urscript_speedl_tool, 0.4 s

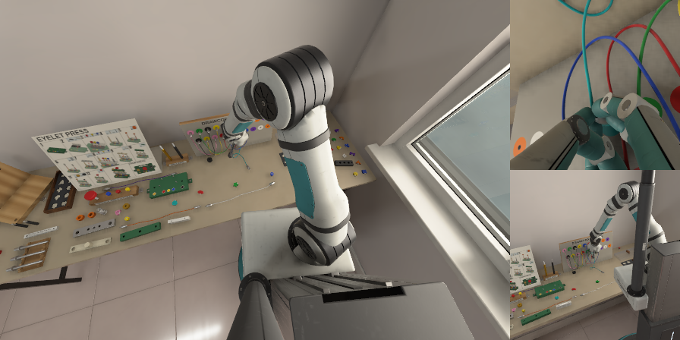R -80 702 584, 3 83 55, -33 -51 79, 28, tips 0 28 100, 7 -1 144, 12 15 146, -12 15 147, -8 -1 144. Base. Camera 837, 0 88 48, 100 0 0

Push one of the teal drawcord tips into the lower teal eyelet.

speedl(in_tool([-0.001, 0.014, 0.004, -0.01, -0.01, 0.00]), a=5)
rq_move(211)
set_thumb([0.000, 0.000, 0.000])
set_index([0.000, 0.000, 0.000])
set_middle([0.015, 0.011, 0.007])
set_ring([-0.013, 0.009, 0.005])
set_little([0.000, 0.000, 0.000])
set_base([0.000, 0.000, 0.000])
